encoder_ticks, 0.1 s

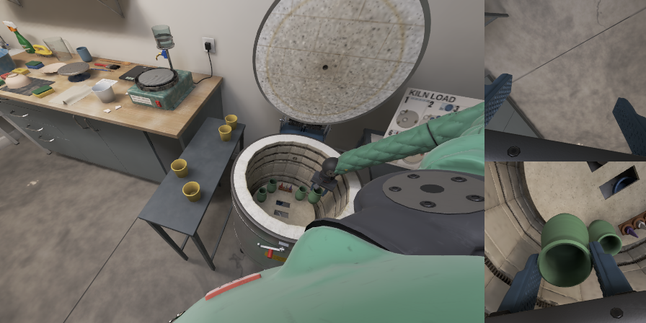R joints 54 88 -111 108 -118 37 -81, 370 -647 401, 0 0 -100, 91 42 0, 51. L joints 149 87 -130 102 97 -108 15, 592 692 1053, 0 0 -100, 0 100 0, 110. Torso joints 802. Base. Head -30 50. Camera 124 -39 1267, 55 -32 -77, -50 -87 0
2658,3046,784,3273,711,2468,1129,51,3746,3035,574,3209,3153,814,2223,110,802,0,0,2048,1706,2617

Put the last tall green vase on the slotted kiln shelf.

2672,2987,713,3211,686,2410,1170,46,3746,3035,575,3209,3153,813,2223,110,802,0,0,2048,1707,2617
